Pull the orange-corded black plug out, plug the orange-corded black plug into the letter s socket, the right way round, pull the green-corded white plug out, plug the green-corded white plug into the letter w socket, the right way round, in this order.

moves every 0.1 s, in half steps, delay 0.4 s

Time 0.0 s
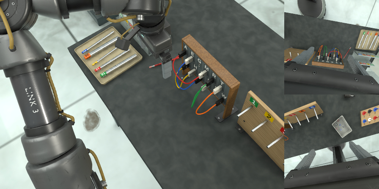C559 R566663273500600500547500412110e550569209 L492660372500600500453500588110e434580348

hold
B495500500
B482500500
R497498498 L497498498 B466500501
B458500501
B458500501
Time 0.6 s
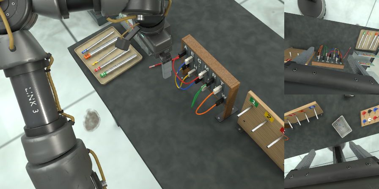C559 R566663273500600500547500412110e550569209 L492660372500600500453500588110e434580348

B470500501
B485500501
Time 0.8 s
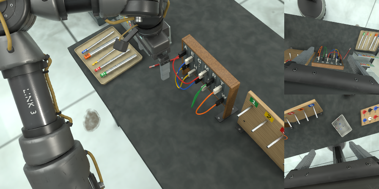C559 R562664270499600499547500412110e544569206 L488661370499600499453500588110e428580345

hold
hold
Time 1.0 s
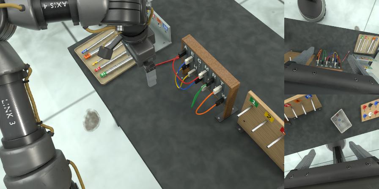C559 R550663265500600500548500412110e536569202 L477660364500600500452500588110e420580340

hold
hold
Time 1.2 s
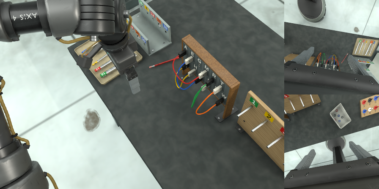C559 R545662262501600501548500412110e532569200 L471659361501600501452500588110e416580338

hold
hold
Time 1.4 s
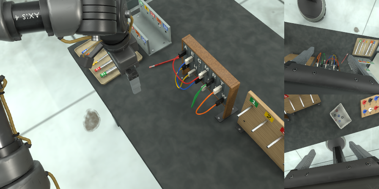C559 R548663263500600500548500412110e532569200 L474660363500600500452500588110e416580339

hold
hold
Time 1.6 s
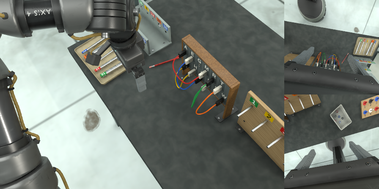C559 R549663264500600500548500412110e533569200 L475661364500600500452500588110e416580339

hold
hold
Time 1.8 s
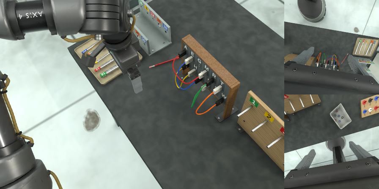C559 R547662263500600500548500412110e532569200 L473660362500600500452500588110e416580339

hold
L493500500501504498500
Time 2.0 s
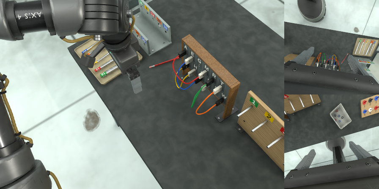C559 R548663263500600500548500412110e532569200 L474660363500600500452500588110e416580339

L492506509502508497500
L488512518505514496500
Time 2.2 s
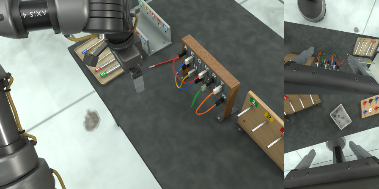C559 R549663264500600500548500412110e532569200 L474660363500600500452500588110e416580339

L480518525505518496500
L474522528509526494500
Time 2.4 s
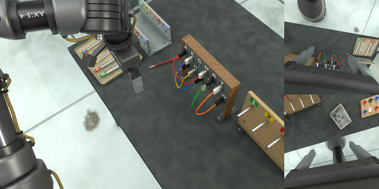C559 R548663263500600500548500412110e532569200 L473660363500600500453500588110e416581339

L470528530510532492500e453538516
L467534531512538493500e448548520
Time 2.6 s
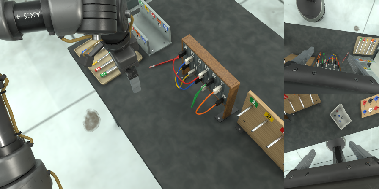C559 R548663263500600500548500412110e532569200 L473661364502600501456500590110e414581339

L468542534514542493500e448554520
L471552536518548495500e446560519
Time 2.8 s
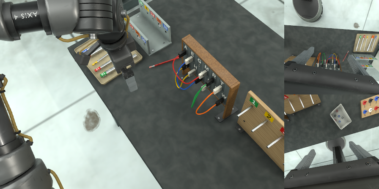C559 R548663264500600500548500412110e532569200 L471663367503600503463498593110e412583340

L478558533519554496500e449570521
L485562526521558497500e455578523
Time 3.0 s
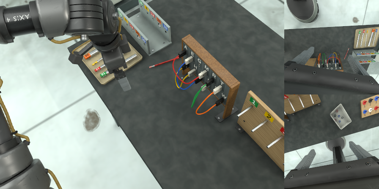C559 R548663263500600500548500412110e532569200 L466667371508599507479495598110e404589343

L495566521523562498500e462584525
L507570514526568501500e470588526
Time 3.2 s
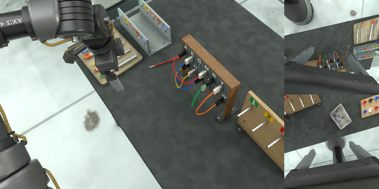C559 R548663263500600500548500412110e532569200 L463673375512599511496489599110e398596345

L520570509529572503500e479594527
L535568505531576504500e493600529
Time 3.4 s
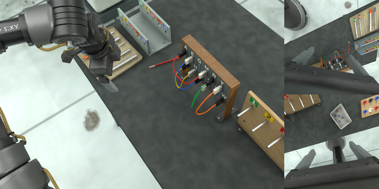C559 R548663264500600500548500412110e532569200 L461679378516597516517482597110e393604347

L550564498535576505500e505598528
L563556489537576506500e515594527
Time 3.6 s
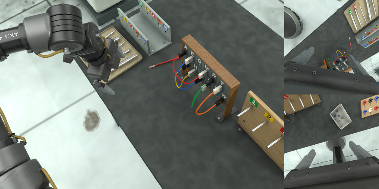C559 R548663263500600500548500412110e532569200 L462687380521596520540473588110e390613350

L573546484539578507500e530590527
L582536478543578507500
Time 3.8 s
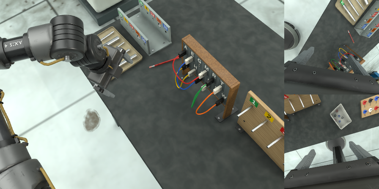C559 R548663264500600500548500412110e532569200 L465694381526594524562465570110e389624353

L588526473546576507500e546578524
L591514469548570508500e555570523
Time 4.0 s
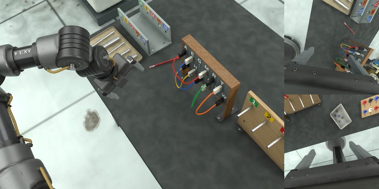C559 R548663264500600500548500412110e532569200 L472700380532591528579458545110e390634356

L590504467549566506500e558556518
L590496464549562506500e562546515
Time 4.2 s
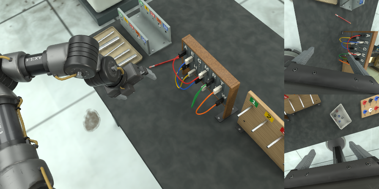C559 R548663263500600500548500412110e532569200 L480705378538587532589456513110e394644359

L581488463546556507500e559536513
L576482462544550506500e557530512
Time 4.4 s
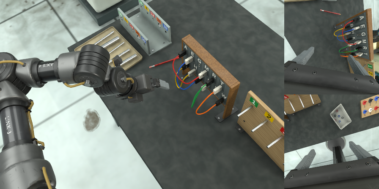C559 R548663264500600500548500412110e532569200 L490706375545582535589459482110e400651361

L566482467538542504500e550524508
L557480469535536502500e545518504
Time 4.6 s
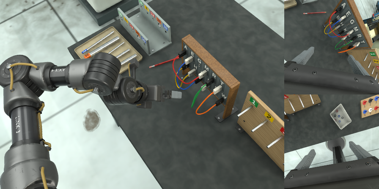C559 R548663264500600500548500412110e532569200 L499706371551577539583467455110e406656363

L545482473531530501500e538512501
L535484477525522502500e531508504
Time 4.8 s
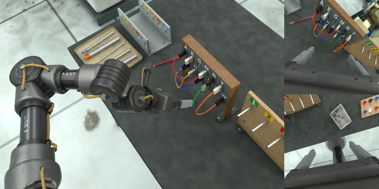C559 R548663263500600500548500412110e532569200 L508704367557571540573478435110e413660364

L524488485516514501500
L514492490509508501500
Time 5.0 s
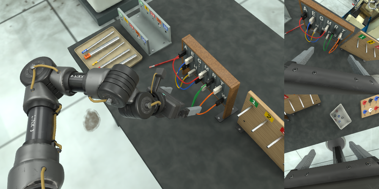C559 R548663263500600500548500412110e532569200 L513703364561568541566486426110e416661364

L505498496504504501500
L501498498
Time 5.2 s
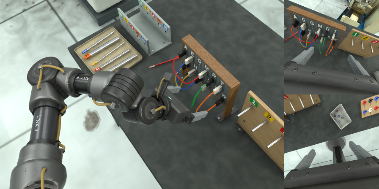C559 R548663264500600500548500412110e532569200 L518701361565563542557496418110e421663365

hold
hold
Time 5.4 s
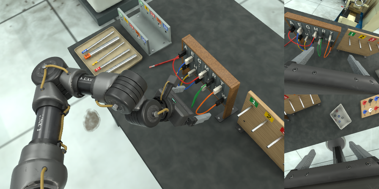C559 R548663263500600500548500412110e532569200 L519700360566562542554499416110e423663365

L512512503499500497460
L525526510502500494460
